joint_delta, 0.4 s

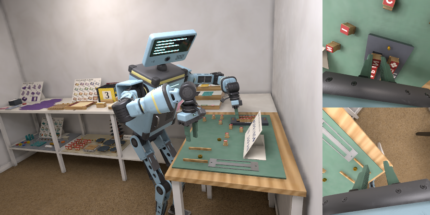R joints 114 54 -77 85 -90 104 39, 540 -373 214, 0 1 -100, -14 -99 -1, 36. L joints 91 66 -76 116 -104 79 73, 464 312 63, 17 -8 -98, -38 91 -14, 19. Torso joints 445. Base. Camera 1054 -1118 633, -64 71 -29, 76 64 -11

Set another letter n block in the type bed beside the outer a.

R499500499500500499500500 L503503478501491479503481 B500500500
